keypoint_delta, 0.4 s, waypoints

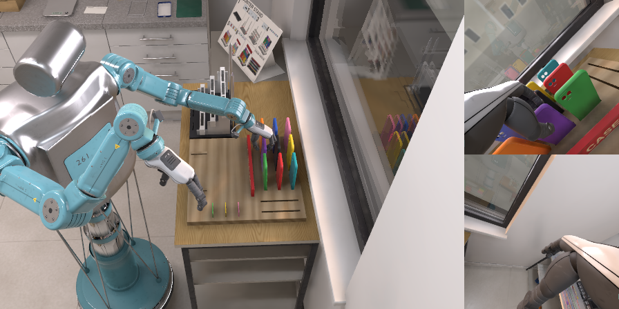R -123 859 646, 0 100 0, 84 0 -54, 96, tips 15 -12 123, 21 106 124, 4 106 125. L 118 1316 1213, 4 100 0, -100 4 3, 27, tips 15 -26 125, 21 -68 125, 4 -68 125. Base. Camera 1466, 0 75 67, 100 0 0

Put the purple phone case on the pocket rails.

L500500500515499500485500500t501490498i501506499m500503500 B500500500
